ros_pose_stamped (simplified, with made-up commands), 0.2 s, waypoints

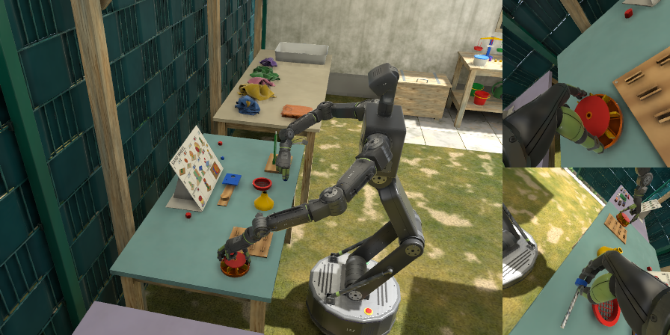R 452 -83 74, 0 -5 -100, -8 100 -5, 8, tips 15 34 124, 23 57 125, 6 57 126, -10 43 56, -22 42 51. L 561 563 46, 0 0 -100, -100 -8 0, 96, tips 15 12 123, 24 -104 125, 6 -106 125, -9 -40 66, -21 -39 60. Base. Camera 229 1827 1282, 18 -84 -52, -97 -22 2
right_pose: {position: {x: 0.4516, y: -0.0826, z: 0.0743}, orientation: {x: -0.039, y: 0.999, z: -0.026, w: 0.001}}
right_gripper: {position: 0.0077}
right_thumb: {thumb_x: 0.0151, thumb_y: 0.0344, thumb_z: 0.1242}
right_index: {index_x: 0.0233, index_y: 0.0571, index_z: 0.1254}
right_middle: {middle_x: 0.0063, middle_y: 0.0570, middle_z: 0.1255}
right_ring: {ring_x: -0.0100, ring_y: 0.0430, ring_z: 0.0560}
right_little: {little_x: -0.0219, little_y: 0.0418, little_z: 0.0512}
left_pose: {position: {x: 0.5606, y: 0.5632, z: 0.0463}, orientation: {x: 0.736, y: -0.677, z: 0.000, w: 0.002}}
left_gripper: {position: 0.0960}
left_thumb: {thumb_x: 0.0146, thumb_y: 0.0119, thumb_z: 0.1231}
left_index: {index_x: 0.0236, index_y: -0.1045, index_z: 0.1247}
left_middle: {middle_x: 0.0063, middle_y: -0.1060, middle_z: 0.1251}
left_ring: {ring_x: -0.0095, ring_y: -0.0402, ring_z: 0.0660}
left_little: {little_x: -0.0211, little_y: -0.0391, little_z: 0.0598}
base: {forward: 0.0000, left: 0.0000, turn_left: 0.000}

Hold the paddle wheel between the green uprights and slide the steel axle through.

right_pose: {position: {x: 0.4517, y: -0.0826, z: 0.0743}, orientation: {x: -0.039, y: 0.999, z: -0.026, w: 0.001}}
right_gripper: {position: 0.0000}
right_thumb: {thumb_x: 0.0163, thumb_y: 0.0481, thumb_z: 0.1200}
right_index: {index_x: 0.0221, index_y: 0.0504, index_z: 0.1231}
right_middle: {middle_x: 0.0061, middle_y: 0.0495, middle_z: 0.1222}
right_ring: {ring_x: -0.0101, ring_y: 0.0435, ring_z: 0.0559}
right_little: {little_x: -0.0212, little_y: 0.0410, little_z: 0.0518}
left_pose: {position: {x: 0.5606, y: 0.5633, z: 0.0463}, orientation: {x: 0.736, y: -0.677, z: 0.000, w: 0.002}}
left_gripper: {position: 0.0913}
left_thumb: {thumb_x: 0.0146, thumb_y: 0.0079, thumb_z: 0.1241}
left_index: {index_x: 0.0236, index_y: -0.0995, index_z: 0.1258}
left_middle: {middle_x: 0.0063, middle_y: -0.1010, middle_z: 0.1251}
left_ring: {ring_x: -0.0095, ring_y: -0.0402, ring_z: 0.0661}
left_little: {little_x: -0.0210, little_y: -0.0391, little_z: 0.0598}
